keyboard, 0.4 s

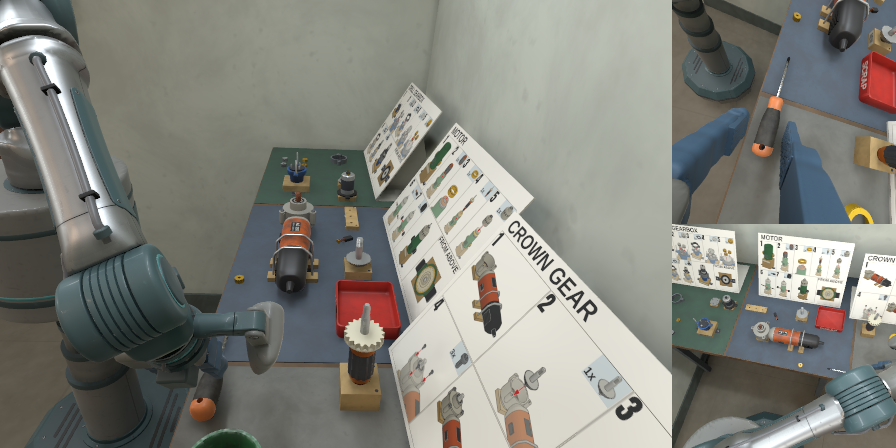R -144 437 393, 7 86 51, 100 -9 2, 44. Base. Camera 513, 2 48 88, 100 -4 0

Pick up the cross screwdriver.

> f5 s6
